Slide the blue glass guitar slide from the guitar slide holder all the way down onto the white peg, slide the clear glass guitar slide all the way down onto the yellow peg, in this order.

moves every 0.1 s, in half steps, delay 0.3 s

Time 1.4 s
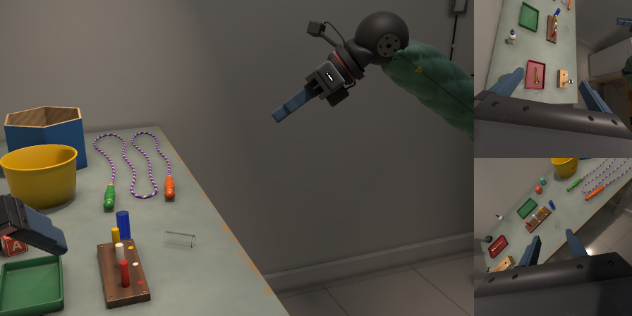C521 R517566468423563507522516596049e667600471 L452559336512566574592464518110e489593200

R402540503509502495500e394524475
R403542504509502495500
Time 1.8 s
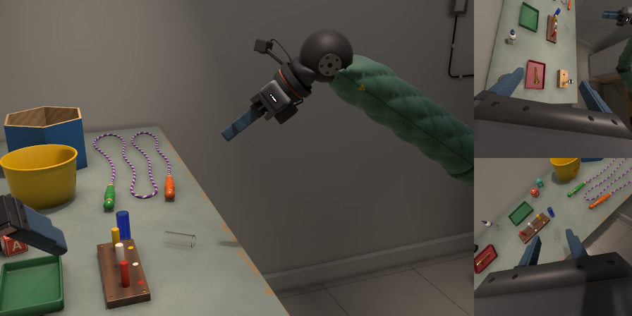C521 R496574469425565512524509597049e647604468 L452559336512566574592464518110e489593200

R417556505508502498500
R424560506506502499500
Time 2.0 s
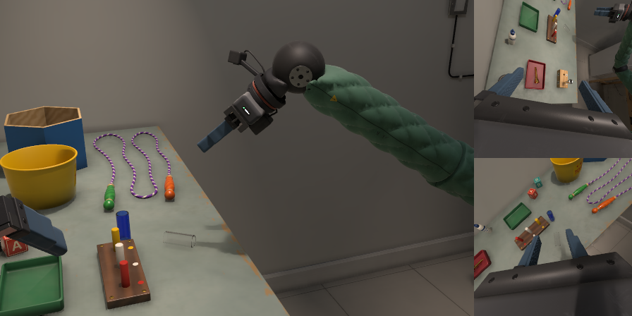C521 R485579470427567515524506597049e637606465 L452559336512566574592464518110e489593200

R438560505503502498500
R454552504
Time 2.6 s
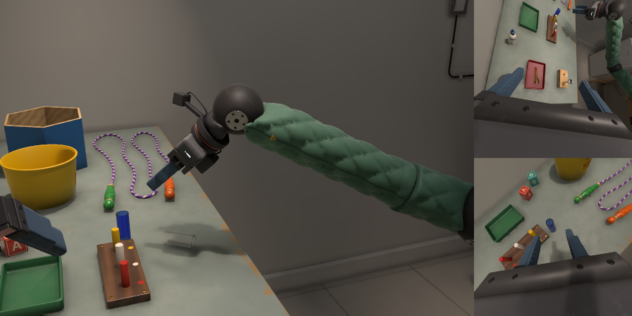C521 R463598472429568519526501597049e619610458 L452559336512566574592464518110e489593200

hold
R502496499
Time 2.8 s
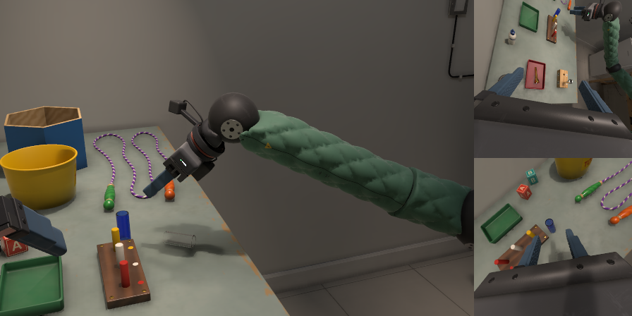C521 R462601472429568519526500597049e618611457 L452559336512566574592464518110e489593200

hold
hold
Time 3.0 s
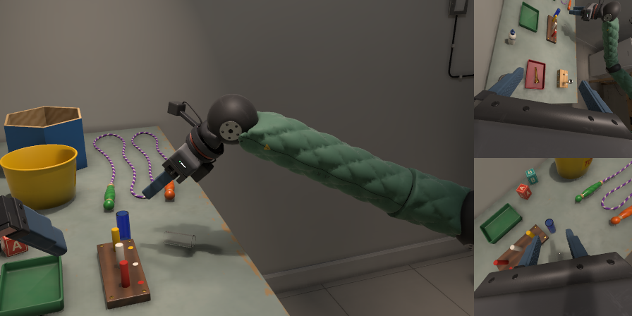C521 R461601472429568519526500597049e618611457 L452559336512566574592464518110e489593200

hold
hold
hold
R503494498
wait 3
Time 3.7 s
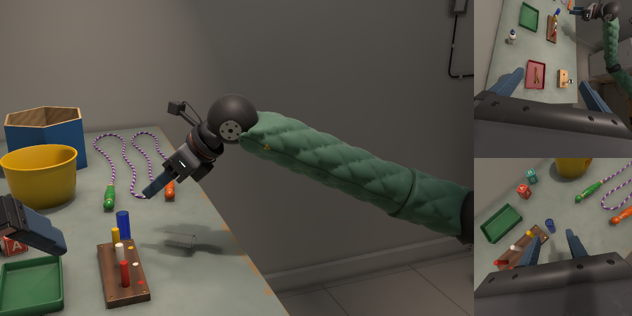C521 R461601472429568519526500597049e618611457 L452559336512566574592464518110e489593200

R492508498
R480522498
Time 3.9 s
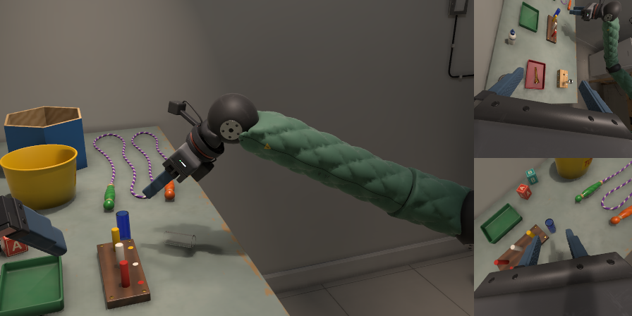C521 R461601472429568519526500597049e618611457 L452559336512566574592464518110e489593200

R467540499
R456550501
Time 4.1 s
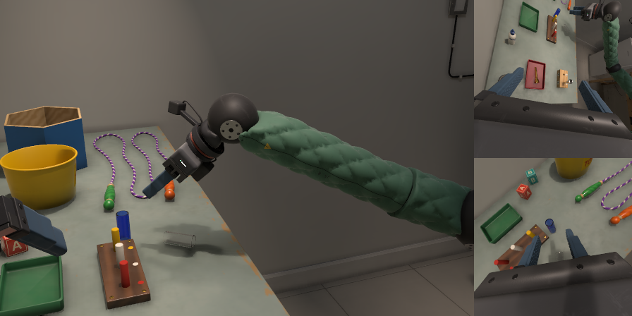C521 R461601472429568519526500597049e618611457 L452559336512566574592464518110e489593200

R451554504
R450548506
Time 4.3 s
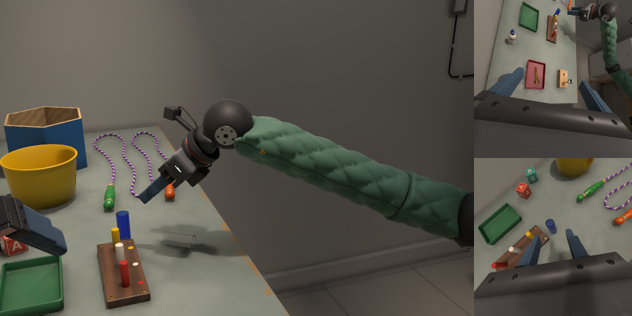C521 R458605472429568519526500597049e616612456 L452559336512566574592464518110e489593200

R458540508
R469528507
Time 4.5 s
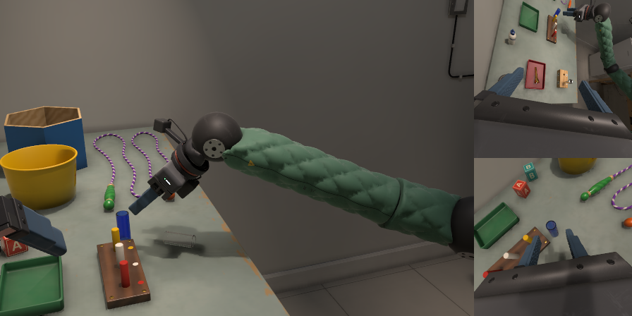C521 R453611472429568519526500597049e613613453 L452559336512566574592464518110e489593200

R478520506
R486512504
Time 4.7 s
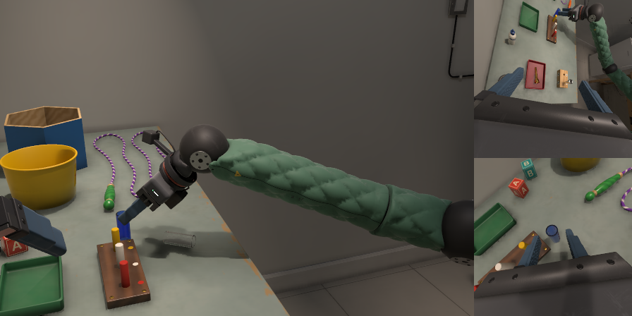C521 R446617473429568519526500597049e607614450 L452559336512566574592464518110e489593200

R495504503
hold
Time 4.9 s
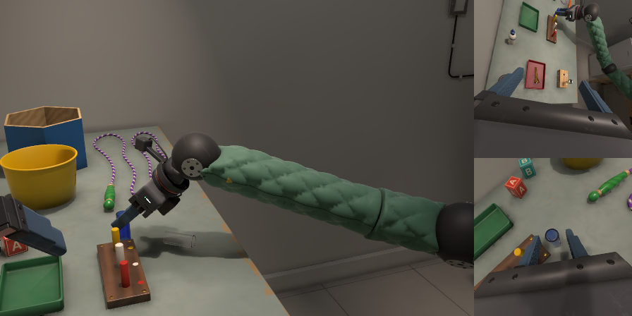C521 R444620474429568519526500597049e606614449 L452559336512566574592464518110e489593200

hold
R502496499500500500468
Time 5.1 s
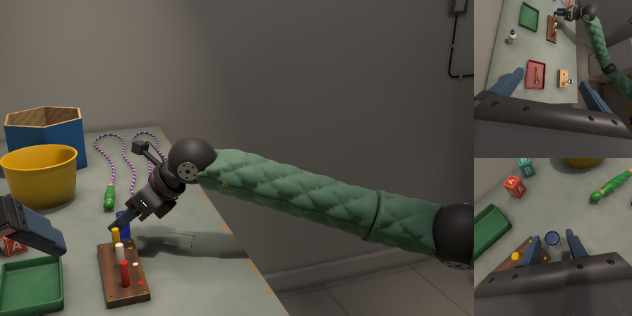C521 R443621474429568519526500597049e604614448 L452559335512566574592464518110e489593200

hold
hold
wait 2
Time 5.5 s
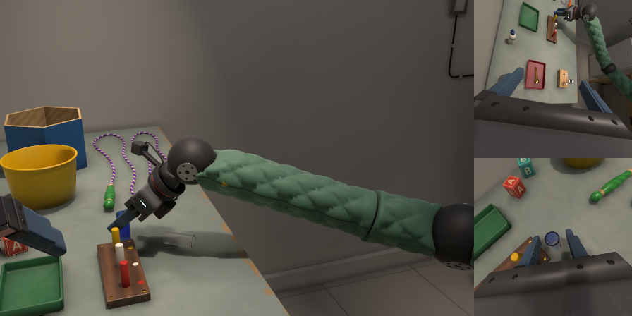C521 R443621474429568519526500597049e604614448 L452559335512566574592464518110e489593200

hold
R503494501501500502493
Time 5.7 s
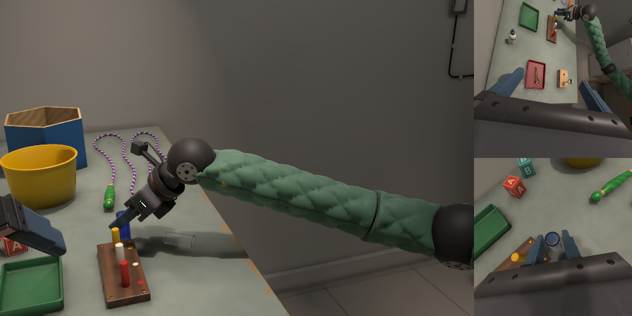C521 R442621474429568519526500597024e604614448 L452559335512566574592464518110e489593200

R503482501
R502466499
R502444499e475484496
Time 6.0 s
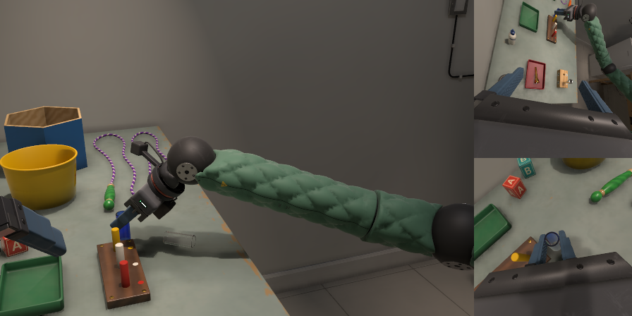C521 R442621474429568519526500597024e604614448 L452559336512566574592464518110e489593200

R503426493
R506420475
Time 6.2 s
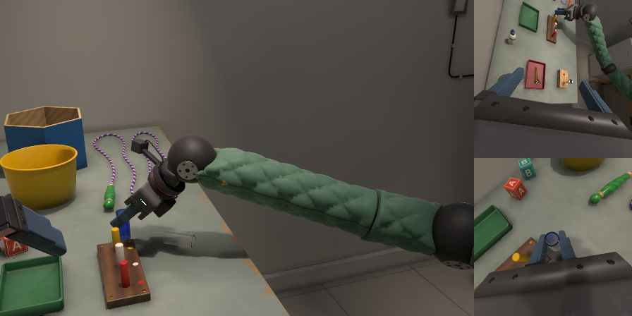C521 R443619474429567519526500597024e604614448 L452559336512566574592464518110e489593200

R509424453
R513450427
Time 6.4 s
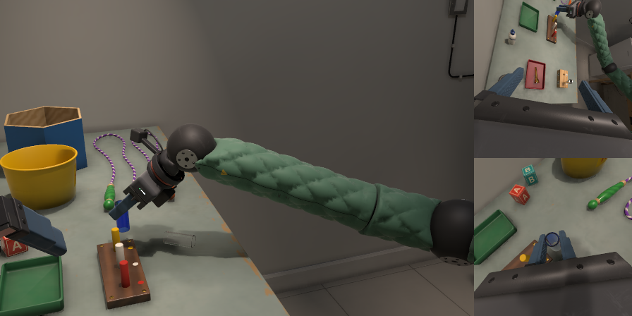C521 R443613474429567519526500597025e603612449 L452559336512566574592464518110e489593200

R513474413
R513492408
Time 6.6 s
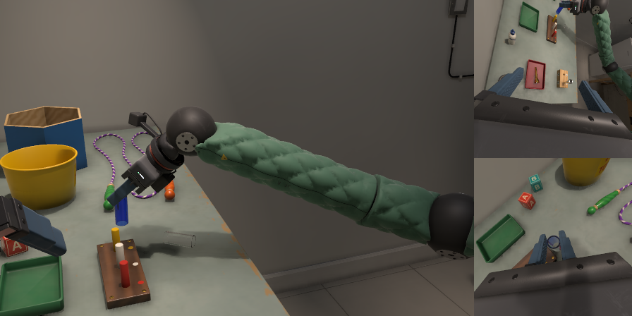C521 R443604471429567519526500597024e602609450 L452559336512566574592464518110e489593200

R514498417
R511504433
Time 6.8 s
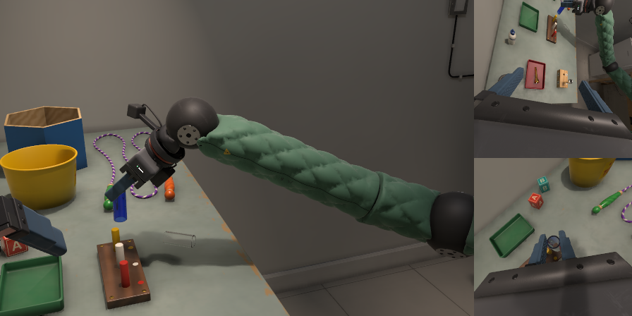C521 R445600462429567519526500597024e601609450 L452559335512566574592464518110e489593200

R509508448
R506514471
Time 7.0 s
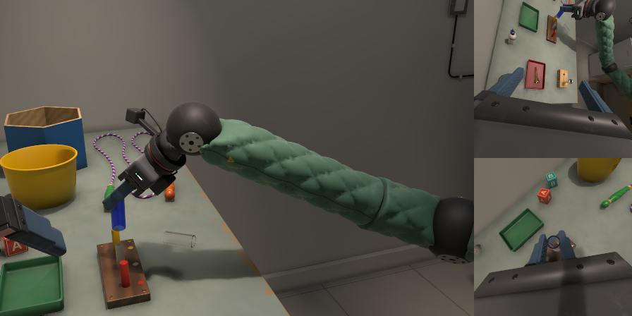C521 R446600453429567520526499597024e602611449 L452559335512566574592464518110e489593200

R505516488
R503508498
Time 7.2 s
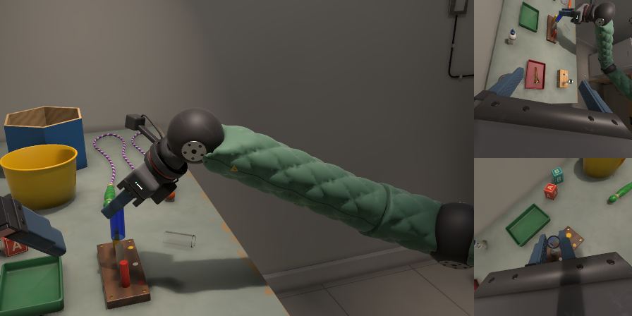C521 R447600446429567520526499597024e602613447 L452559335512566574592464518110e489593200

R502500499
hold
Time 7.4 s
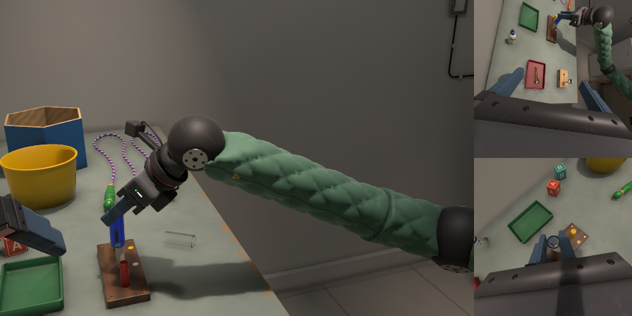C521 R448602444429568519526500597024e602615446 L452559335512566574592464518110e489593200

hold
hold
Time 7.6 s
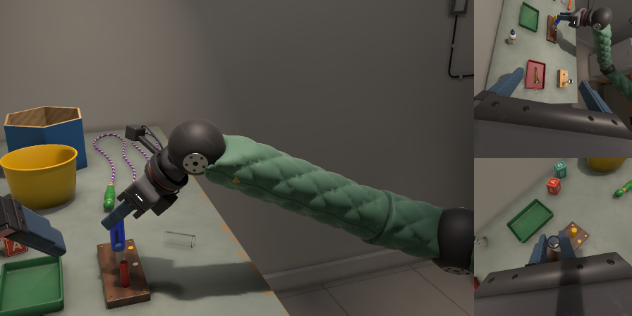C521 R447603443429568519526500597024e602615446 L452559335512566574592464518110e489593200

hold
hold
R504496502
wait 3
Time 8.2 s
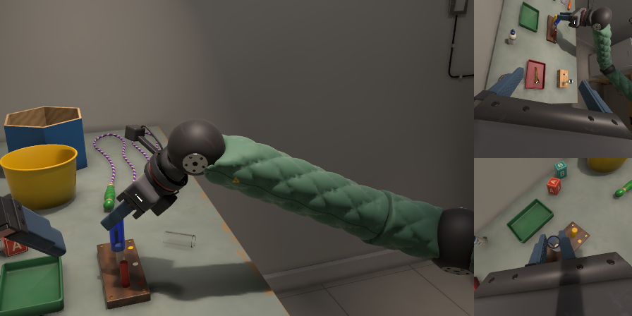C521 R447603443429568519526500597024e602615446 L452559335512566574592464518110e489593200

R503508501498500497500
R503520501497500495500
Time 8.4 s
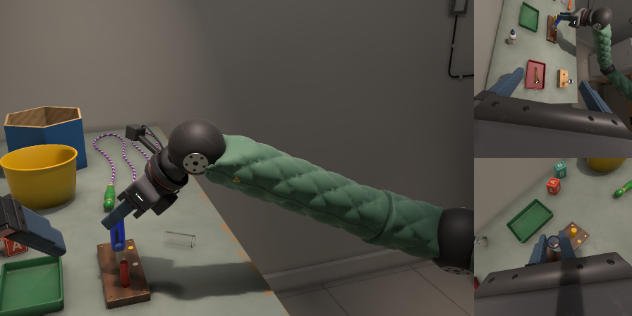C521 R448603444429568519526500597024e603615446 L452559335512566574592464518110e489593200

R503530501
R503534501e495518484
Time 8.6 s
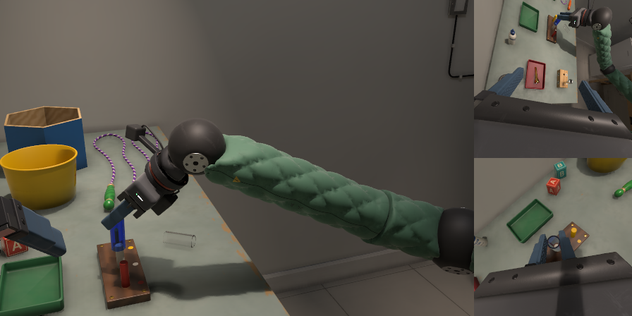C521 R448604444429568519526500597024e602615446 L452559335512566574592464518110e489593200

R503528501e495518484
R503520501
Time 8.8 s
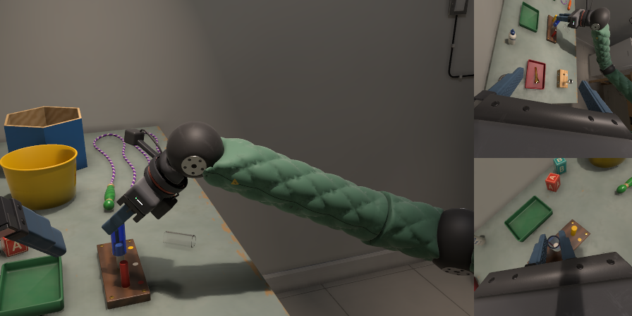C521 R448607444430569518526500597024e602615446 L452559335512566574592464518110e489593200

hold
R503500501
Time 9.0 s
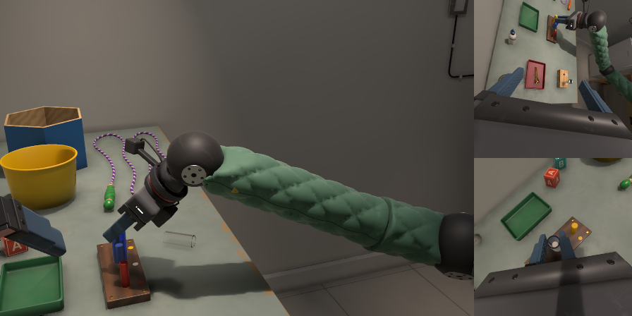C521 R448611444431570518526500597024e603617445 L452559335512566574592464518110e489593200

hold
hold
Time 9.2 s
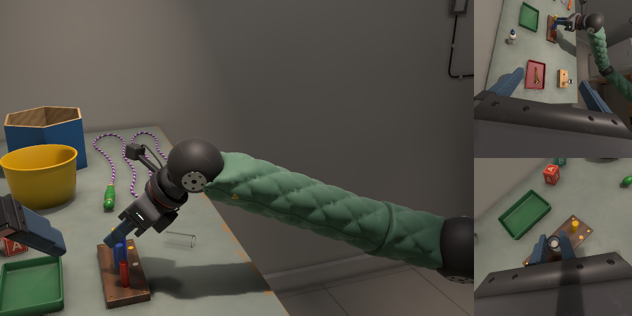C521 R448613444430569518526500597024e604619445 L452559335512566574592464518110e489593200

R503496501500500500526
hold
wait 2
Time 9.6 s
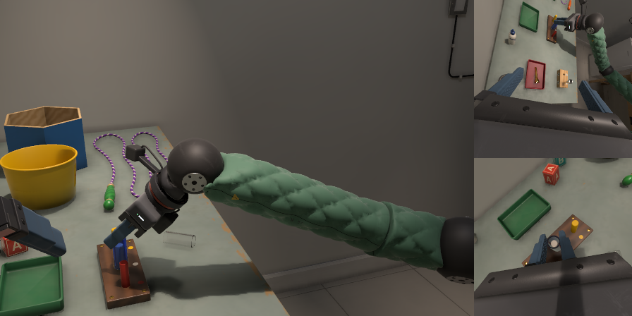C521 R448613444430569518526500597024e604619445 L452559335512566574592464518110e489593200

R504494500
R510484497
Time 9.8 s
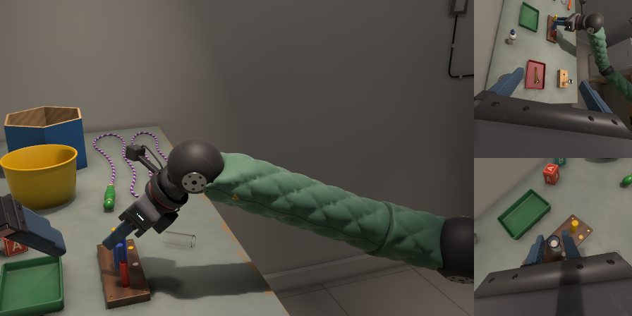C521 R448613444431570518526500597045e604619445 L452559335512566574592464518110e489593200

R519468496
R532448495
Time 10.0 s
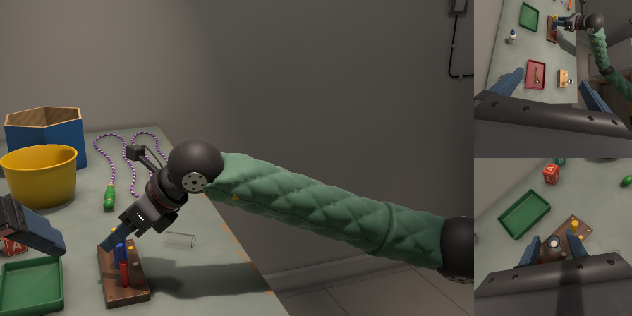C521 R448612444431570518526500597050e604619445 L452559335512566574592464518110e489593200

R547438497
R566458514500502500500
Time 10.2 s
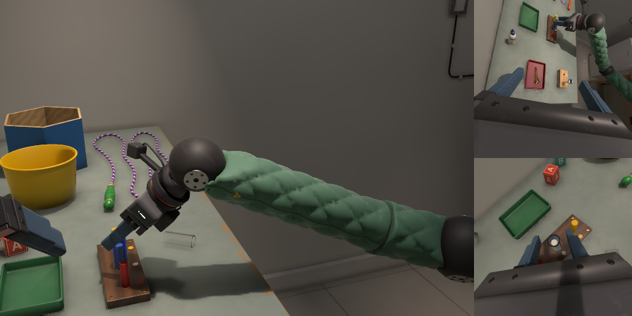C521 R449611443431570518526500597050e604619445 L452559335512566574592464518110e489593200

R586486535500504500500
R589516547500504500500
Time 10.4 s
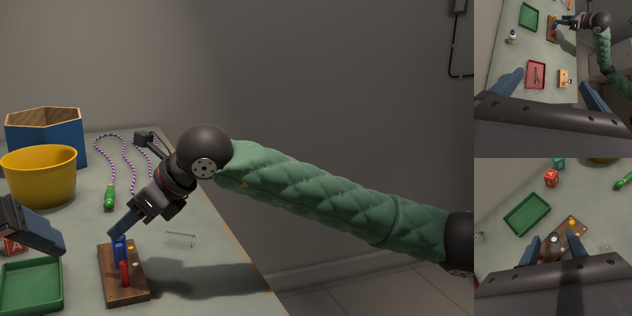C521 R453605443430569519526500597050e606617447 L452559335512566574592464518110e489593200

R585532552501504502500
R579536551499504503500
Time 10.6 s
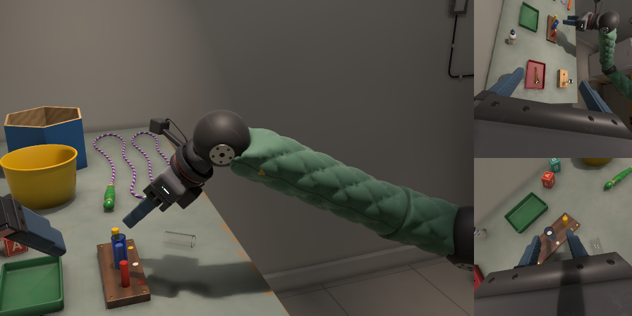C521 R460601445431569520527500596050e610616450 L452559335512566574592464518110e489593200

R576534546
R565528538500502500500
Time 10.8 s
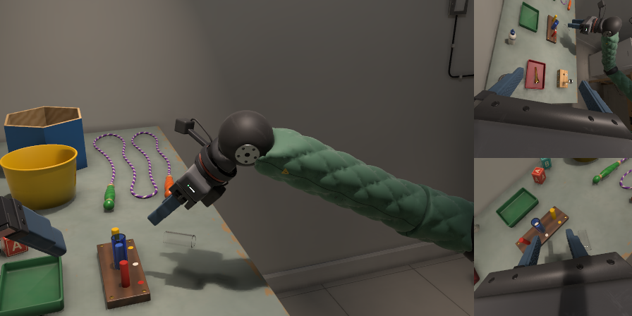C521 R470604451431569521528500596050e620617454 L452559335512566574592464518110e489593200

R551522530
R536514521
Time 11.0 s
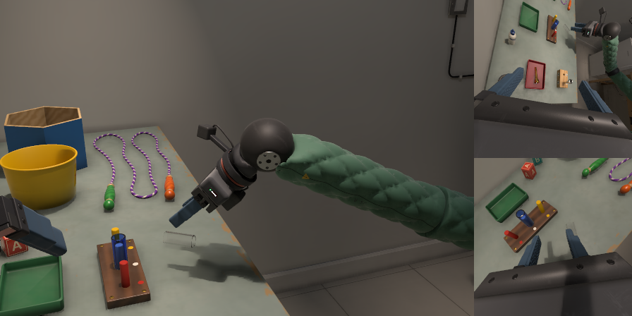C521 R478608456430568521530500596050e630618456 L452559336512566574592464518110e489593200

R523506514 L501498497
R512504505
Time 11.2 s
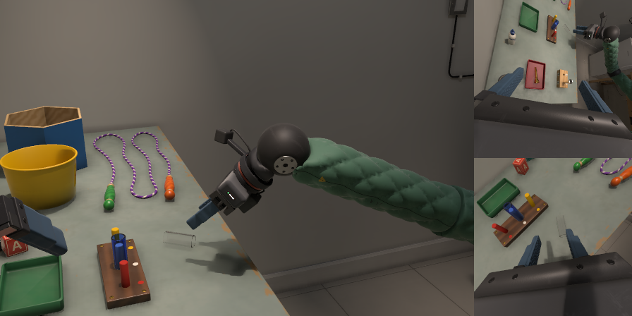C521 R484611460430568522530500595050e639619458 L453559336512566574592464518110e489593200

hold
R502496499
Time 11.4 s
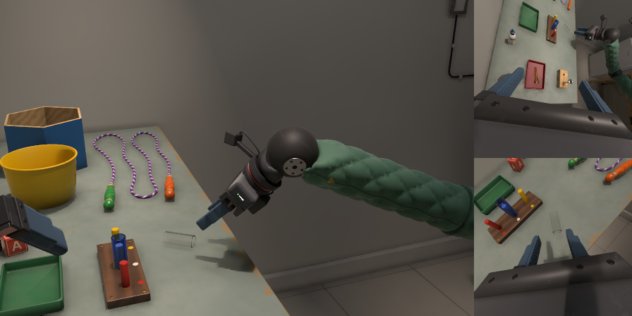C521 R488613463430568522530500595050e644619459 L453559336512566574592464518110e489593200

hold
L502496499
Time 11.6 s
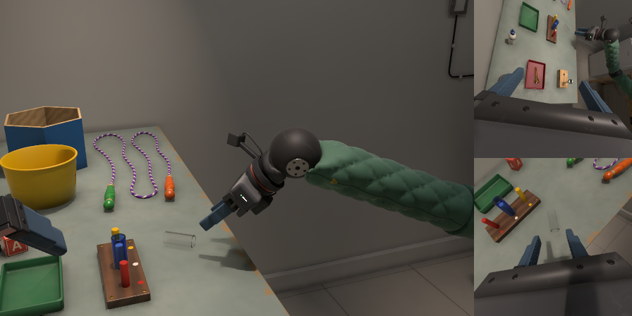C521 R489613463430568522530500595050e645619460 L452559336512566574592464518110e489593200

hold
hold
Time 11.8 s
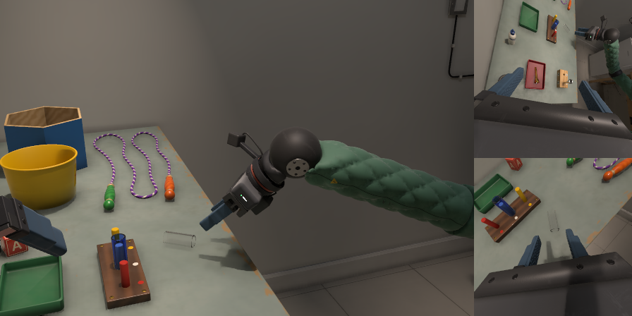C521 R489613463430568522530500595050e645619460 L452559336512566574592464518110e489593200

hold
hold
hold
R500498496
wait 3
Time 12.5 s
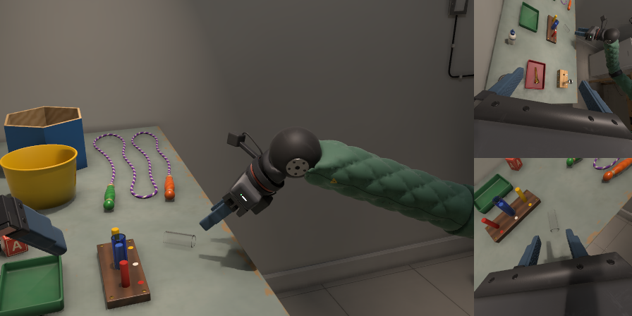C521 R489613463431569522530500595050e645618460 L452559336512566574592464518110e489593200

R491508505501500502500
R478520511
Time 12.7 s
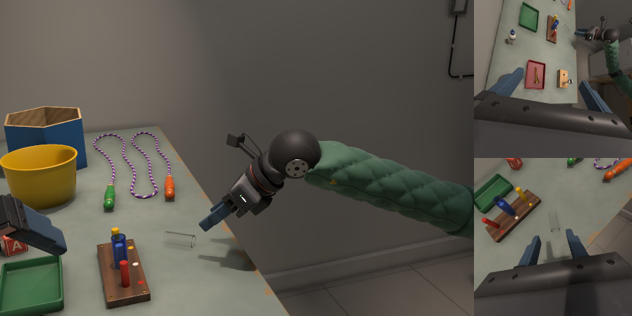C521 R488613463431569522530500595050e645619460 L452559336512566574592464518110e489593200

R464534514
R455540518501498502500
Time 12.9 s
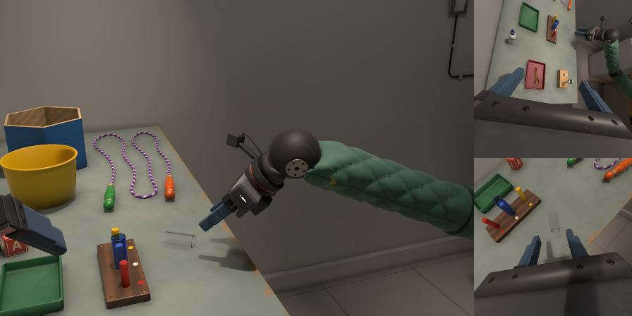C521 R488613463431569522530500595050e645619460 L452559336512566574592464518110e489593200

R457538514
R467530510
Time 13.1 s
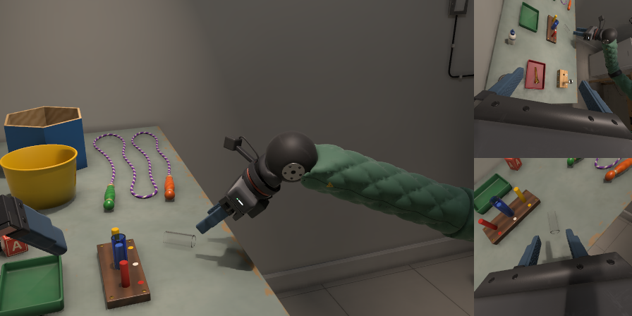C521 R486616464430568522530500595050e644620459 L452559336512566574592464518110e489593200

R477520504
R484514505
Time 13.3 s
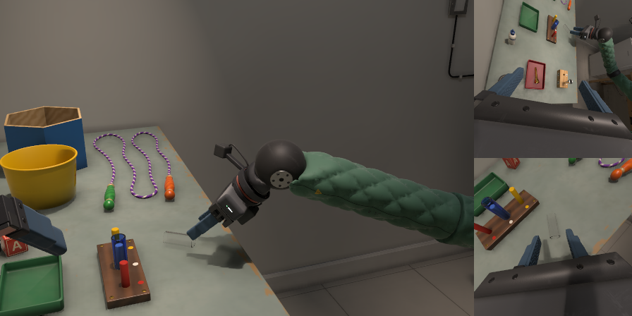C521 R481621466430568522530500596050e640621457 L452559336512566574592464518110e489593200

hold
hold
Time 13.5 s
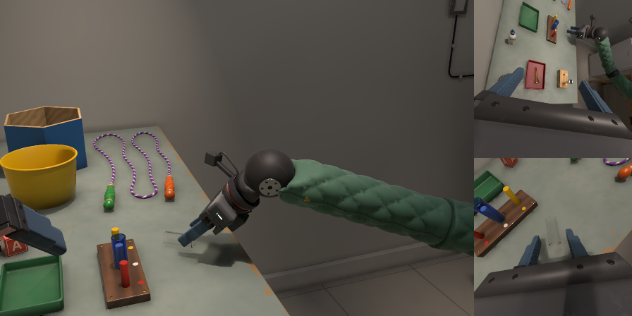C521 R476625468430568522529500596050e636623455 L452559336512566574592464518110e489593200

R502496499
hold
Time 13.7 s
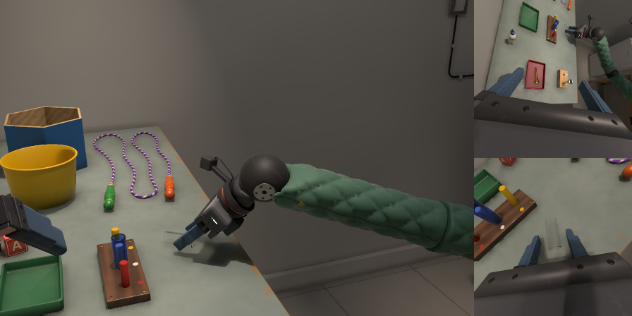C521 R475627468430568522529500596050e636623455 L452559336512566574592464518110e489593200

R502496499500500500468
hold
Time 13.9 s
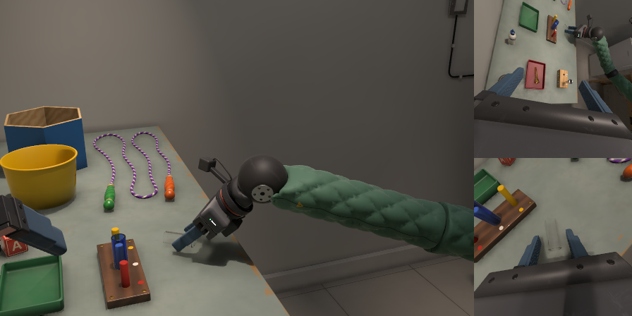C521 R475627468430568522529500596050e635623455 L452559336512566574592464518110e489593200

hold
hold
hold
